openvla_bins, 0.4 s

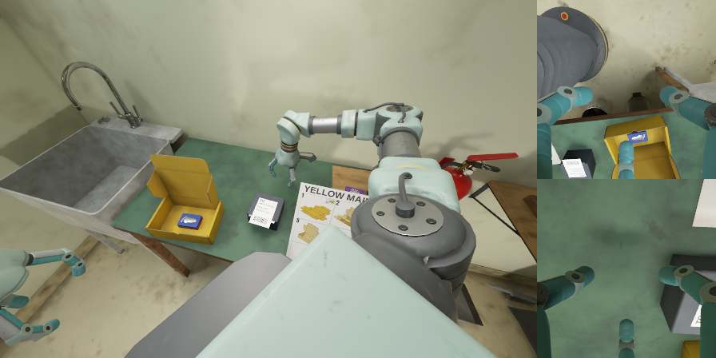R 71 -12 780, -1 66 75, -68 55 -49, 77, tips 0 -46 146, 40 23 147, -40 23 147. L -387 209 333, 0 66 76, -99 9 -8, 80, tips 0 48 147, 41 -24 146, -41 -24 147. Base. Head -42 49. Camera 692, 0 -66 -75

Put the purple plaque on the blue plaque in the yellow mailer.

214 128 149 127 133 133 139 128 128 128 128 128 128 128 128 128 128 128 128 128 128 128 144 128 128 128 128 128 128 128 128 128 128 128 128 128 128
